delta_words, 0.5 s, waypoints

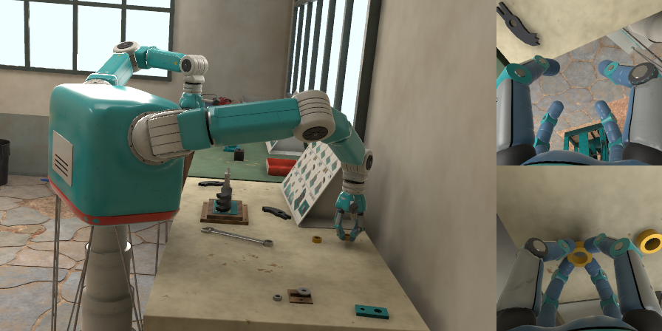R 314 522 1442, 0 100 1, -60 0 80, 18, tips 0 -15 123, 16 0 122, 0 16 123, -15 0 123. L -167 333 1820, 0 100 0, 39 0 -92, 58, tips 0 35 123, 36 0 123, 0 -36 123, -36 0 123. Base. Camera 549, 2 23 97, 100 -8 0

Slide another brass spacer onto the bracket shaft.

R left 91 up 99 away 49 ccw 30 close 15t500517490i476500486m500475485r525500485 L right 0 tipaway 0t500501500i500500500m500500500r500500500 B500500500
